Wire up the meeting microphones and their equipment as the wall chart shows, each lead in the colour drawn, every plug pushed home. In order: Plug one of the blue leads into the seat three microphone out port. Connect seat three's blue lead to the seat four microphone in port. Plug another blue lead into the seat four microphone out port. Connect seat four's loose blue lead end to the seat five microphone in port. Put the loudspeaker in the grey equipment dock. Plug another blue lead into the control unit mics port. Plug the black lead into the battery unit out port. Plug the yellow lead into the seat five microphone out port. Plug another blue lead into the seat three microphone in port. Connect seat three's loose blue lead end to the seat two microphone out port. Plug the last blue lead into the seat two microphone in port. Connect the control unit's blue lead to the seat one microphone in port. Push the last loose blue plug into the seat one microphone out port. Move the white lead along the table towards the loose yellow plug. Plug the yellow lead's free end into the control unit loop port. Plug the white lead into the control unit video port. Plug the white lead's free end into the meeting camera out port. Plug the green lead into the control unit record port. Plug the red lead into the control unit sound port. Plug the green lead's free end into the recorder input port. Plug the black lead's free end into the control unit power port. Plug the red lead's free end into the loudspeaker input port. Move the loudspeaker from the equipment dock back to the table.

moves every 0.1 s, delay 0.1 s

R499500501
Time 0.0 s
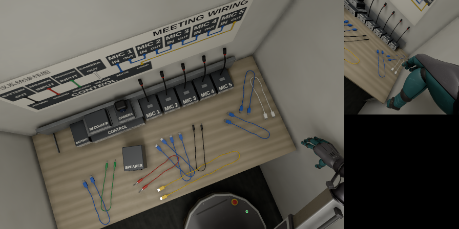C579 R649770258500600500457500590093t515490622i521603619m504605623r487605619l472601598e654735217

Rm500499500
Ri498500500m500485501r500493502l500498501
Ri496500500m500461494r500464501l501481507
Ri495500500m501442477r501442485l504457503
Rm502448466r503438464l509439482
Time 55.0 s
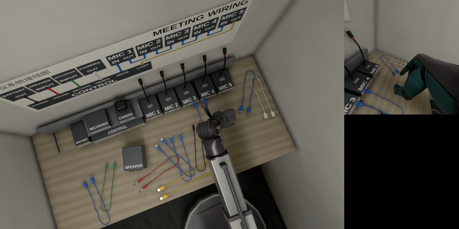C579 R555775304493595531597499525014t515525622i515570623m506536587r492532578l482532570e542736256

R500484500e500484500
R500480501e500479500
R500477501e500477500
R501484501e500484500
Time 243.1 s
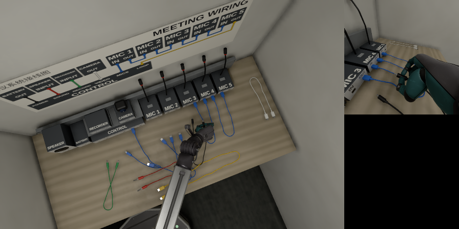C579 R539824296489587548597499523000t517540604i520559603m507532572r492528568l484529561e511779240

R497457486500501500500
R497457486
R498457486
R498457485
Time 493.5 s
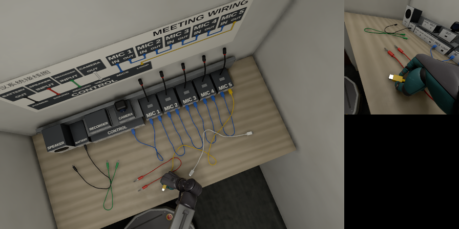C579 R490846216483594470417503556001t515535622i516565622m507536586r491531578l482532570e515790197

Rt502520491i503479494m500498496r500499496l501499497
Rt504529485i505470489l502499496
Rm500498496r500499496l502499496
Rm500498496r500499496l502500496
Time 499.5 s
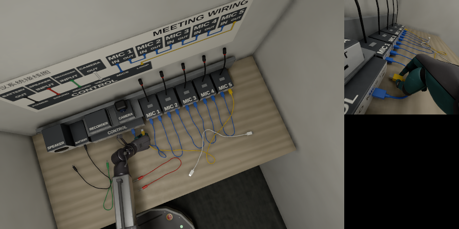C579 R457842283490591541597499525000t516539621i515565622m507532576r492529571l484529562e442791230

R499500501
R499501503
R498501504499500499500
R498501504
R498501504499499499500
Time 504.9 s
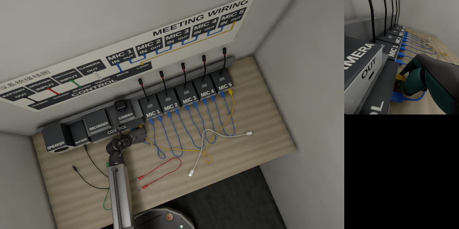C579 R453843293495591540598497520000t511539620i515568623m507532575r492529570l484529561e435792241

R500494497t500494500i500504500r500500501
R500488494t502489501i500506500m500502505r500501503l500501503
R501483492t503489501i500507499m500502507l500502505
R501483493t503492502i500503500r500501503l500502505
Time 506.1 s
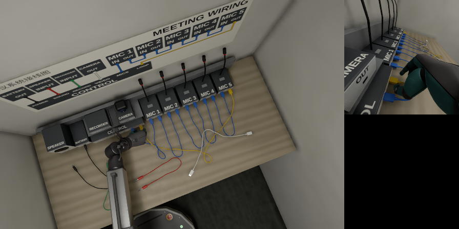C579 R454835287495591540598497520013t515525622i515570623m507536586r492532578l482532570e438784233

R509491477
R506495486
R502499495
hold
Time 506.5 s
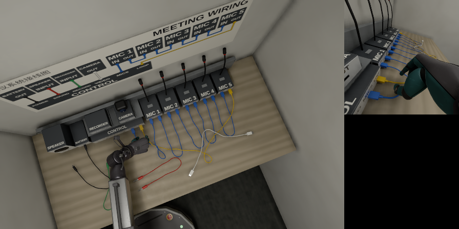C579 R457832279495591540598497520013t515525622i515570623m507536587r492532579l482532570e440782227

R500500501
hold
Rt500496501i500505500
Rt500486502i500516500
Rt500475502i500526498
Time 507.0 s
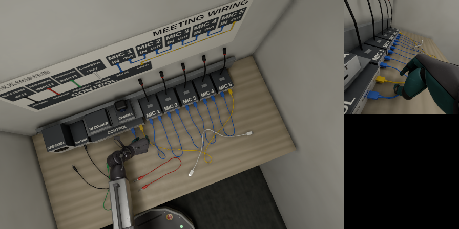C579 R458832279495591540598497520014t515525622i515571623m507536587r492532579l482532570e440782227

Rt500472500i500527496
Rt500478499i500519496
Rt500486498
hold
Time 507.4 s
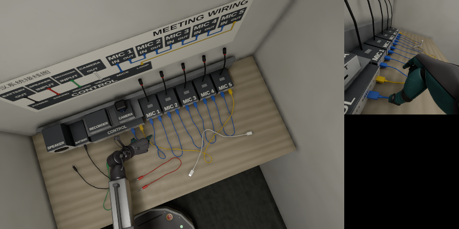C579 R458832279495591540598497520059t515494623i515602619m507536587r492532579l482532570e440782227

hold
R511500494t500501500i500498501
R521500488500497500500t500506500i500495502
R526500485500491500500t500509500i500492503
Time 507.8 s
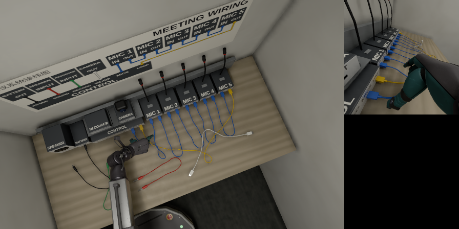C579 R460832277495591540598497520064t515490622i515602619m507536587r492532579l482532570e444782224

R525500486500485500500t500511499i500491502
R525500487499481500500t500509499i500491500
R524500487499480500500t500509495i500490494
R523500488499481500500t500510488i500490489
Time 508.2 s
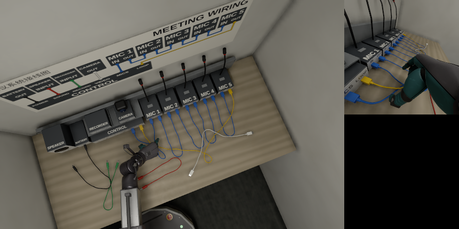C579 R470832271486592537591497542046t515503622i515591621m507536587r492532579l482532570e459781213

R524500487499481500500t501510486i501490485
R524501488499480500500t501510489i501490489
R524501488499480500500t501509493i501490494
R523500488500481500500t501510495i501490498
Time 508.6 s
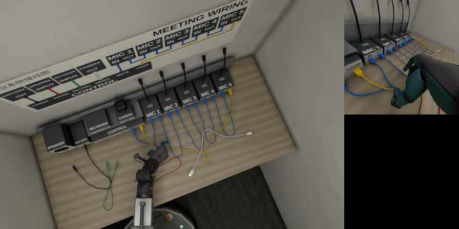C579 R480832266476592530575498566026t516516608i516578606m507536587r492532579l482532570e476780205

R523500487500481500500t501510497i501494499
R524500487499480499500t501504499i501495500
R524500488499480499500t501504500i501496500
R522500489499480499500i500497500
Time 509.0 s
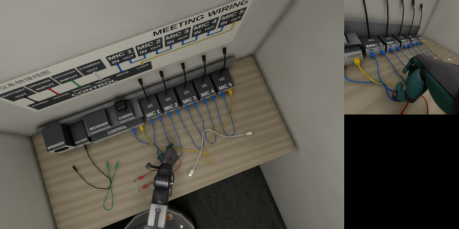C579 R490832260469593522555498584013t517525604i518570605m507536587r492532579l482532570e491780200

R522500488500480500500
R522500488500480500500t499500499i500498499
R522500489500480499500t500504498i501493497m500499497r500499496l501499498
R522500489499480499500t500501500i500500501m499501500r500500499l500500501
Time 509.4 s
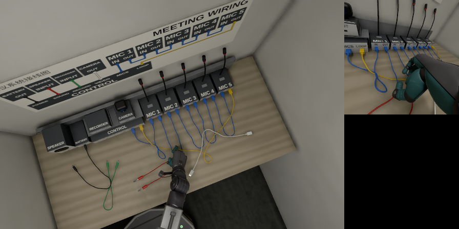C579 R499832255465593513530498595009t517527604i518567605m507536587r492532579l482532570e507780198

R523500488499480499500i499502501l500500501
R523501488500480499500
R522502488500480499500i500502500
R521504489499481499500
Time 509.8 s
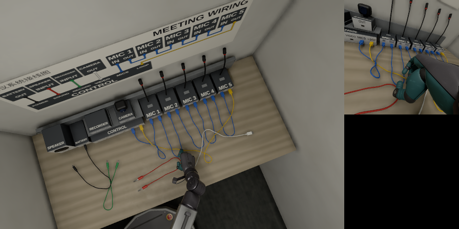C579 R509832249464593502501498600009t518528604i518567605m506537587r492532578l482532570e522780199

R521506489499481499500
R521509489499480500500
R521511489499480500500
R519512490499481499500
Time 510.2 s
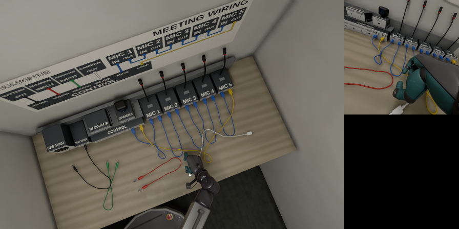C579 R517834245465593493477498597009t518528604i518568605m506537587r492532578l482532570e533782201

R518513490500481499500
R517514491500481499500
R517514491499481499500
R515513492499484499500
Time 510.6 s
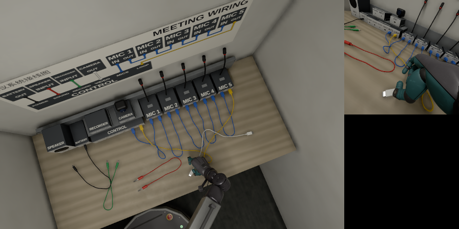C579 R526841239470594483448499586009t518528604i518568605m506537587r492532578l482532570e547788207

R511510495500488499500
R505505497500493500500
hold
hold
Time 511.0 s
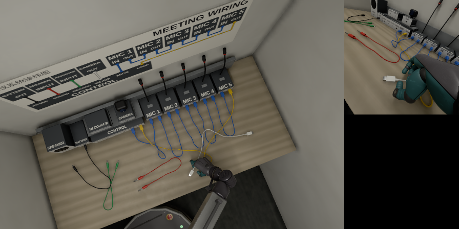C579 R530844237473594479436499577009t518528604i518568605m506537587r492532578l482532570e551790209

R499500501
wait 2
R498501500
R497502499500498499500
R496503498
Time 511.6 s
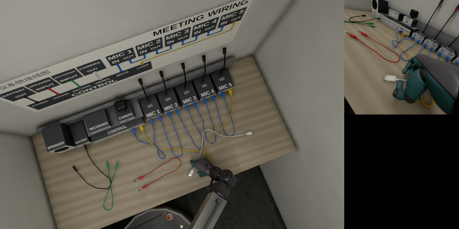C579 R530844237474594479435499576009t518528604i518568605m506537587r492532578l482532570e551791209

R495503498499497500500
R495503498499497500500
R495502498500497500500
R495502497500498500500
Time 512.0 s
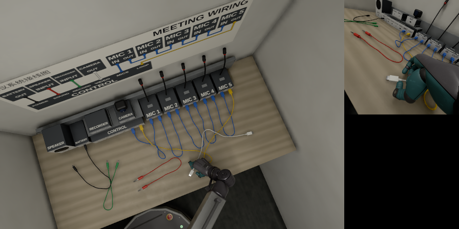C579 R528846236475594477433500574009t518528604i518568605m506537587r492532578l482532570e550791209

R496503497500498500500
R496503498500497499500
R495503498500497499500
R495503498500498500500
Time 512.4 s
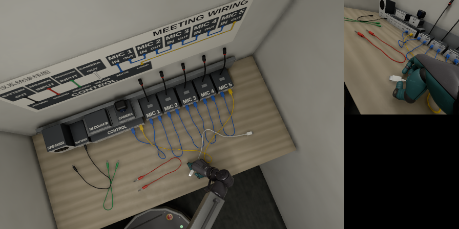C579 R527847234476594476430500571009t518528604i518568605m506537587r492532578l482532570e548792209

R496503498500498500500
R497503499
R497504499
R498505499
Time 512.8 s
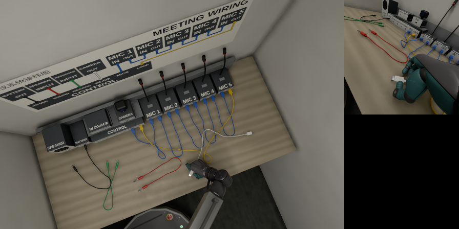C579 R525848233477594476428500570009t518528604i518568605m506537587r492532578l482532570e547793209

R499506499
R499506500
R499505501
R499505501
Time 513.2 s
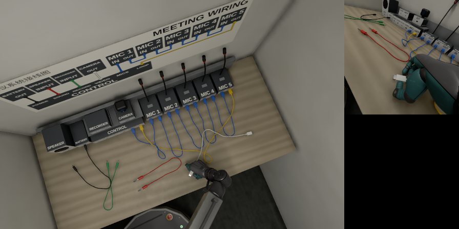C579 R525851233476594476428500570009t518528604i518568605m506537587r492532578l482532570e547796208

R499504501
R500503501
R500502501
hold
hold
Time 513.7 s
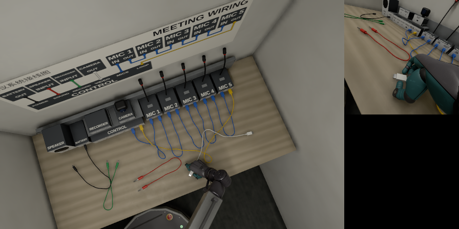C579 R525852233476594476428500570009t518528604i518567605m506537587r492532578l482532570e547797209

Rt500503500i500497500
Rt500505500i500496500
hold
Ri500496500
Ri500496500
Rt499498500i500500501
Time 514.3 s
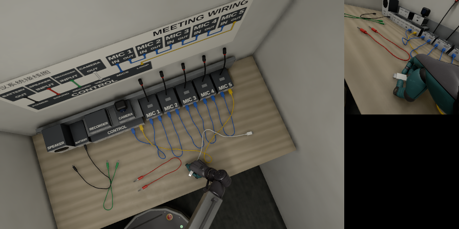C579 R525852233476594476428500570003t518532604i518563604m506537587r492532578l482532570e547797209

R499502500t500504497i501495497m501499498r500499498l501500499
Rt500510495i502489494m501498496r500499496l501499497
Rt501515492i503485491l502499496
Rt501514493i503487492m500498496r500499496l502499496
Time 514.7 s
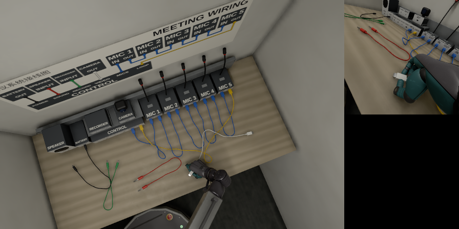C579 R525852233477594476428500570000t518533603i519561603m507535584r492531576l482531568e547797208

Rt501517492i503486492m500498496r500499496l502500496
Rm500498496r500499496l501499496
Rm500499496r500499496l501499496
Rt501516491i503486492m500499496r500499496l501499496
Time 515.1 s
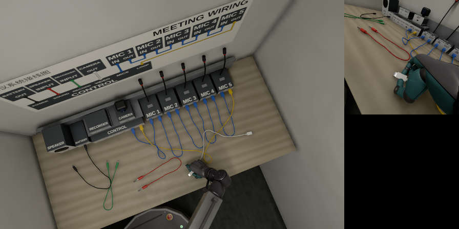C579 R525852233477594476428500570000t519534604i519560603m507533580r492530572l483530563e547797209

Rm500499496r500499496
Rm500499496r500499496
Rl501500504
hold
Rm500500499
hold
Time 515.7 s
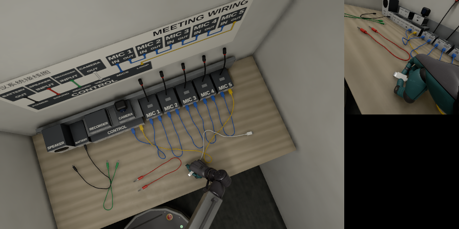C579 R525852233477594476428500570000t519534604i519560603m507532574r492529569l484529562e547797209

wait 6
R499489500500502500500
R499476500500505500500
R500461500500509500500
R500452501499512501500
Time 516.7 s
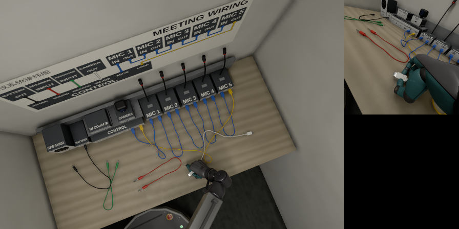C579 R525845233476594477432500573000t519534604i519560603m507532574r492529569l484529562e546789206

R501447503499515501500
R502447506500517502500
R502449508500517503500
R502449508500517503500
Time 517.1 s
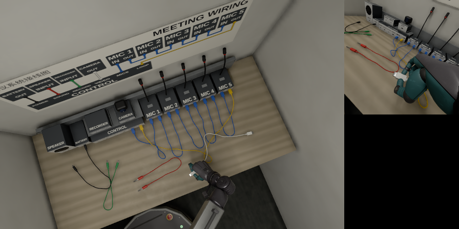C579 R526824234469594483449499586000t519534604i519560603m507532574r492529569l484529562e545771200

R503449508500517503500
R503448508500518503500
R503450508500517503500
R502451508500517503500
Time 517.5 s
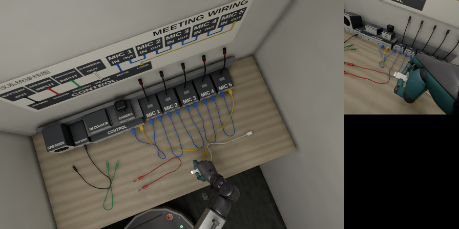C579 R527802238462592491472498596000t519534604i519560603m507532574r492529569l484529562e543753196

R502450508500517503500
R502450508500517503500
R502450508500517502500
R502450509500517502500
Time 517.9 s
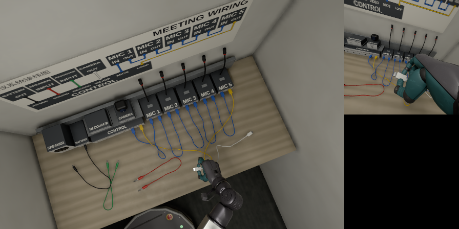C579 R528784241458591499493498600000t519534604i519560603m507532574r492529569l484529562e540741193

R502450508500517503500
R502451508500517503500
R501450508500517502500
R501450509500517502500
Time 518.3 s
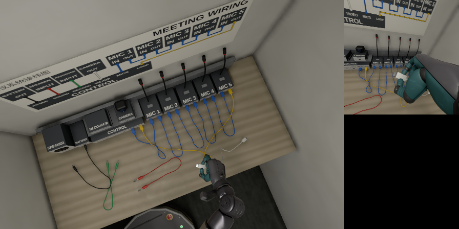C579 R530760245456589511521498598000t519534604i519560603m507532574r492529569l484529562e535720191

R501449508500517503500
R502450508500517503500
R501450508500517503500
R499453508501517502500
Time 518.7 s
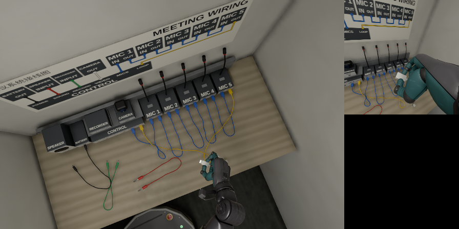C579 R531738248457588522545500589000t519534604i519560603m507532574r492529569l484529562e530702191

R487468505502517501500
R473485503502517501500
R466495501502517501500
R466496501503516501500
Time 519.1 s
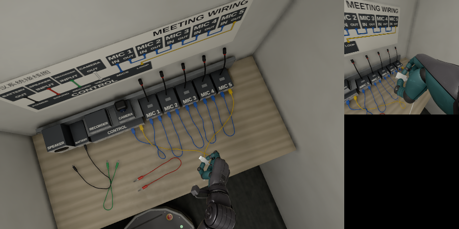C579 R526727250461586532563499578000t519534604i519560603m507532574r492529569l484529562e520696190

R466496501503516501500
R466496501503516500500
R465495501502517500500
R465495501502517501500
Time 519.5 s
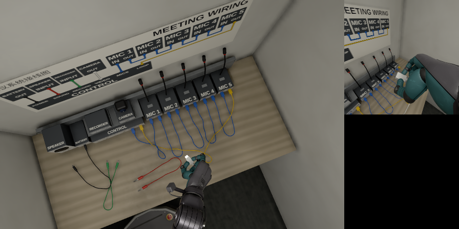C579 R511725250471584546581497558000t519534604i519560603m507532574r492529569l484529562e496697187

R465496501502516501500
R466496502503516501500
R465495502503517501500
R466495502502516501500
